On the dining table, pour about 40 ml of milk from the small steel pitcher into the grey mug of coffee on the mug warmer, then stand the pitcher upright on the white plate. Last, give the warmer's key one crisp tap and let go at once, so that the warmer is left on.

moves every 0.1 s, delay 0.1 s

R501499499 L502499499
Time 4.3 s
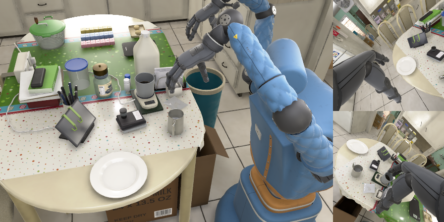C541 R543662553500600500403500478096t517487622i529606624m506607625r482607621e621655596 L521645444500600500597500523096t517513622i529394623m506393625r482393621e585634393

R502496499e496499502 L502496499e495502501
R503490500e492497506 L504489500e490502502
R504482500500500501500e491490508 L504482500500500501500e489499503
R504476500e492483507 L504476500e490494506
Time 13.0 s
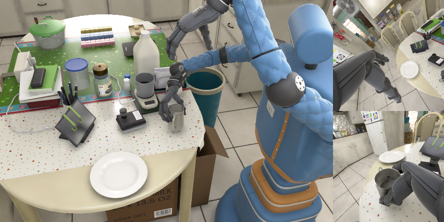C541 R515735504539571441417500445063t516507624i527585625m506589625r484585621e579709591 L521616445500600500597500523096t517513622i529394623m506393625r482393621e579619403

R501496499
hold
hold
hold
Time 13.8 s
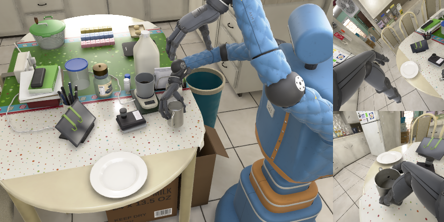C541 R514733505536571440413502451063t516507624i527585625m506589625r484585621e579707593 L521616444500600500597500523096t517513622i529394623m506393625r482393621e579619403

R499492514505517498500
R499491513505517498500
R499491513504517498500
R500491513504517497500
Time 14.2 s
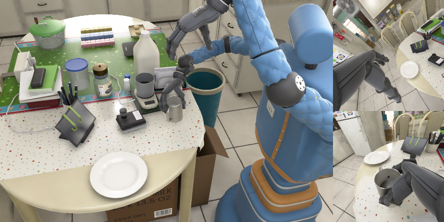C541 R513731511524574438404507472063t517507624i527585625m506588625r484585621e584698600 L521616445500600500597500523096t517513622i529394623m506393625r482393621e579619403

R500491513505517497500
R499491513505517498500
R499491513504517498500
R500492513504517497500
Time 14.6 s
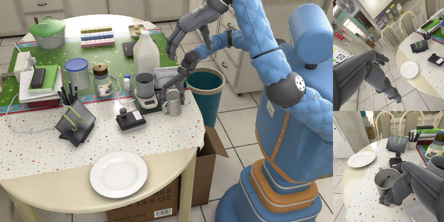C541 R512727517509579439401512501063t517507624i527585625m506588625r484585621e586691603 L521616444500600500597500523096t517513622i529394623m506393625r482393621e579619403

R499491513505517497500
R499491512505517498500
R499491512505517498500
R499491513505517498500
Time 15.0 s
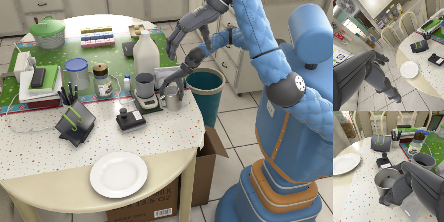C541 R510725523496583444405515528063t517507624i527585625m506588625r484585621e586688604 L521616444500600500597500523096t517513622i529394623m506393625r482393621e579619403

R499491513504517498500
R500491512504517497500
R500491512505517497500
R499491512505517498500
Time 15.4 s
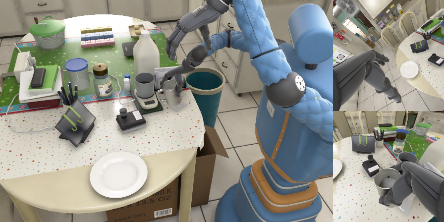C541 R509722530485586452417515553063t517507624i527585625m506588625r484585621e584691602 L521616445500600500597500523096t517513622i529394623m506393625r482393621e579619403

R498492512505517498500
R499492512505517497500
R499491512505517497500
R498492511505517497500e481506486
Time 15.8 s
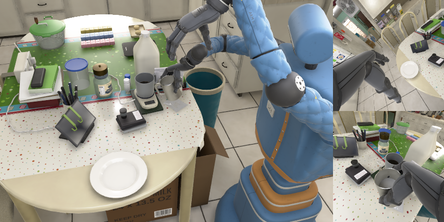C541 R507719535478590462432514572063t517507624i527585625m506588625r484585621e578696598 L521616444500600500597500523096t517513622i529394623m506393625r482393621e579619403

R498492511505517497500e481500488
R499491511505516498500e482495490
R499492510504515498500e484485495
R498492508504514498500e485471501
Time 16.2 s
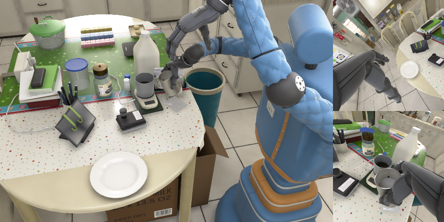C541 R506717541473593476456510589063t517507624i527585625m506588625r484585621e570696593 L521616444500600500597500523096t517513622i529394623m506393625r482393621e579620403

R498492509504513498500e486462502
R499492510504513498500e488461501
R499492510503513498500e488462497
R499492510503514498500e489464496
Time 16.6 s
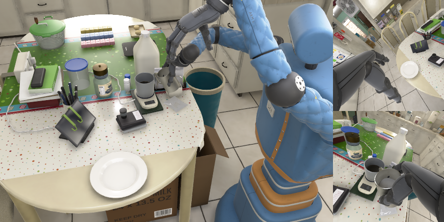C541 R504715545472595486473506596063t517507624i527585625m506588625r484585621e565681593 L521616444500600500597500523096t517513622i529394623m506393625r482393621e579619403

R498492510504515498500e487466491
R498491510504515498500e487466488
R498490511505516498500e487468486
R497490512505517497500e488472486
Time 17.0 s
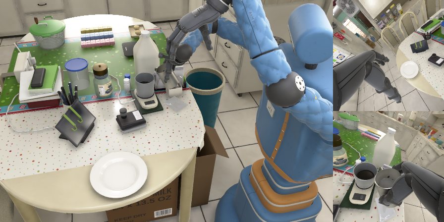C541 R503712551473596499499500600063t517507624i527585625m506588625r484585621e560666590 L521616445500600500597500523096t517513622i529394623m506393625r482393621e579619403

R497491512505517496500e488472484
R494493511504515494500e487478482
R491496509503512492500e485485480
R490500506501508489500e485490480
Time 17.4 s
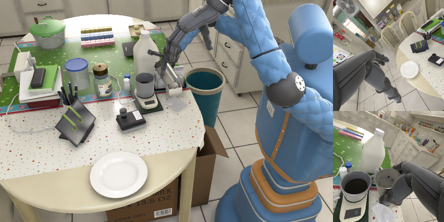C541 R500710557482598511523493597063t517507624i527585625m506588625r484585621e556655584 L521616445500600500597500523096t517513622i529394623m506393625r482393621e579619403

R488503504500504487500e485492479
R488504503499501487500e484496477
R488505501498500487500e484501477
R490505501498500489500
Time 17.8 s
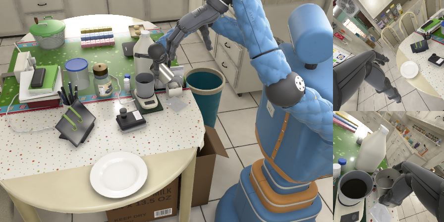C541 R495713559502599512527488596063t518507624i527585625m506588625r484585621e550651575 L521616444500600500597500523096t517513622i529394623m506393625r482393621e579619402

R492503500499499491500
R496501500500499495500
R500499499500500498500
hold
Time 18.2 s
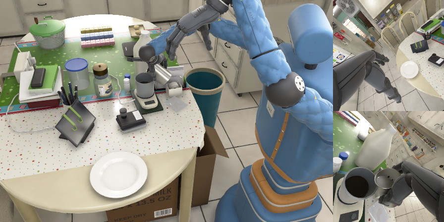C541 R492715560514599510525487596063t518507624i527585625m506588625r484584621e545653569 L521616444500600500597500523096t517513622i529394623m506393625r482393621e579619403

Rt501537493i498478497m500486498
hold
hold
hold
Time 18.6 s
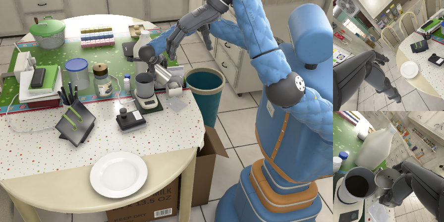C541 R492715560514599510525487596063t517507624i527584625m506588625r484585621e545653569 L521616444500600500597500523096t517513622i529394623m506393625r482393621e580619403

hold
hold
hold
hold
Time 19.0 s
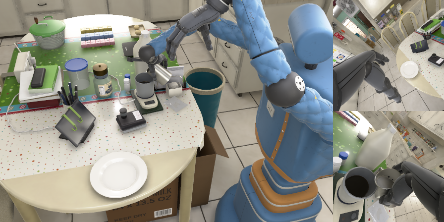C541 R492715560514599510525487596063t517507624i527584625m506588625r484585621e545653569 L521616444500600500597500523096t517513622i529394623m506393625r482393621e580619403

hold
Rt503537493
hold
R502497499500500497500
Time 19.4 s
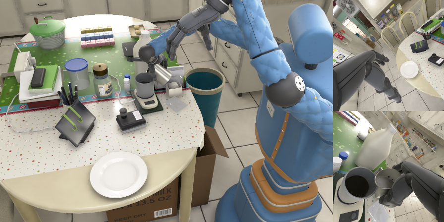C541 R492715560514599510525487596063t517507624i527584625m506588625r484585621e545653569 L521616444500600500597500523096t517513622i529394623m506393625r482393621e579619403

R501497499499500495500
R501497499499500493500
R501497500499500493500e495499488
R502497499499500493500
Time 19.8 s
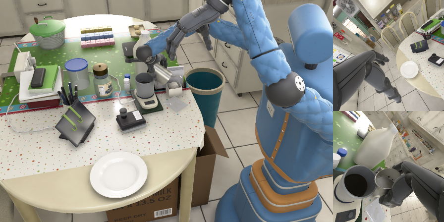C541 R492715560520597509524486596063t517507623i527584625m506588625r484585621e544654566 L521616444500600500597500523096t517513622i529394623m506393625r482393621e579619403

R502497499499500494500e495497487
R501498499499500495500
R501496499500500496500
R501497499500500497500e497499490
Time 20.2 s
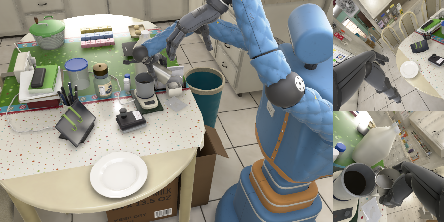C541 R493715559529595508523485596063t517507623i527584625m506588625r484585621e542652562 L521616444500600500597500523096t517513622i529394623m506393625r482393621e579619403

R501497499499500497500e496500490
R501497499499500496500t504537494e496501489
R501498499500500496500e495502488
R500497500500500497500e497500489
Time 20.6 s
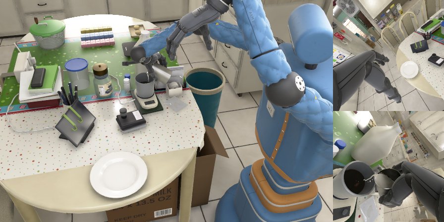C541 R493715559536593507522485596063t518506624i527584625m506588625r484584621e541652559 L521616445500600500597500523096t517513622i529394623m506393625r482393621e580619403

R501496500500500497500e496502490
R501496499500500497500e497503490
R502498499499500497500t501538493i498478497m500486498e496504491
Re497502493
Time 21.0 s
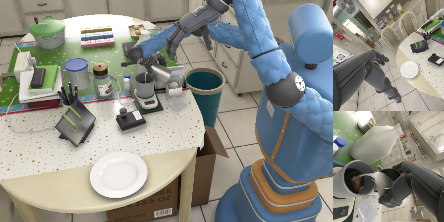C541 R493715559540592506521484596063t518506624i527584625m506588625r484584621e540652556 L521616445500600500597500523096t517513622i529394623m506393625r482393621e580619403

hold
hold
hold
hold
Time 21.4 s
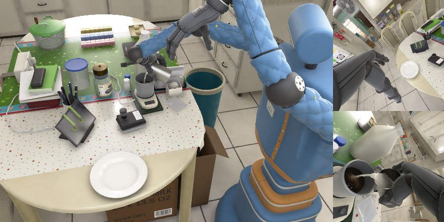C541 R493715559541591506521485597063t518506624i527584625m506588625r484584621e540652555 L521616445500600500597500523096t517513622i529394623m506393625r482393621e579619403

hold
hold
hold
hold
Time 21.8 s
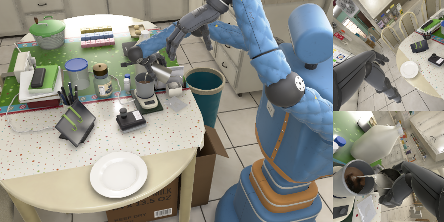C541 R493715559541591506521485597063t518506624i527584625m506588625r484584621e540652555 L521616444500600500597500523096t517513622i529394623m506393625r482393621e579619403

hold
hold
hold
hold
